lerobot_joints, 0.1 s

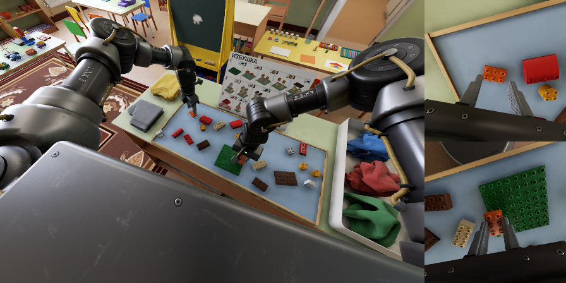R joints 96 -4 -125 107 -55 -5 -152, 412 -26 67, 0 -1 -100, 18 98 0, 24. L joints 91 27 -123 70 -58 11 101, 616 314 58, 0 -1 -100, -57 -82 1, 46. Torso joints 726. Base. Camera 128 22 666, 47 16 -87, 33 -95 0
{"right_j1.pos": 95.9, "right_j2.pos": -4.1, "right_j3.pos": -125.3, "right_j4.pos": 107.3, "right_j5.pos": -54.6, "right_j6.pos": -4.8, "right_j7.pos": -151.6, "right_grip.pos": 22, "left_j1.pos": 90.8, "left_j2.pos": 27.3, "left_j3.pos": -123.4, "left_j4.pos": 70.4, "left_j5.pos": -58.1, "left_j6.pos": 11.1, "left_j7.pos": 101.3, "left_grip.pos": 42, "t1.pos": 726.5, "forward.pos": 0.0, "left.pos": 0.0, "turn_left.pos": 0.0}

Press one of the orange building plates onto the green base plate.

{"right_j1.pos": 94.0, "right_j2.pos": -7.3, "right_j3.pos": -125.7, "right_j4.pos": 105.7, "right_j5.pos": -54.4, "right_j6.pos": -5.9, "right_j7.pos": -153.4, "right_grip.pos": 0, "left_j1.pos": 90.8, "left_j2.pos": 27.2, "left_j3.pos": -123.4, "left_j4.pos": 70.4, "left_j5.pos": -58.1, "left_j6.pos": 11.1, "left_j7.pos": 101.4, "left_grip.pos": 42, "t1.pos": 726.6, "forward.pos": 0.0, "left.pos": 0.0, "turn_left.pos": 0.0}
